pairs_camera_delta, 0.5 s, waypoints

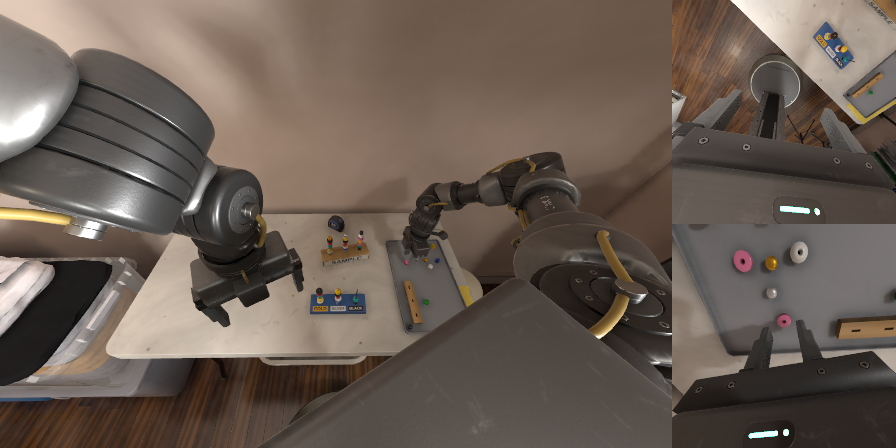R 283 125 877, -1 68 73, 18 72 -67, 34. L -117 122 365, 0 68 73, 88 -35 32, 110. Base. Camera 780, 0 -68 -73

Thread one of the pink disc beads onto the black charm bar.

R: position x=-1 y=+23 z=+25 rotation rx=+0.1 ry=+0.1 rz=-0.1 | L: position x=+0 y=+0 z=+0 | base forward=+0 left=+0 turn_left=+0.0
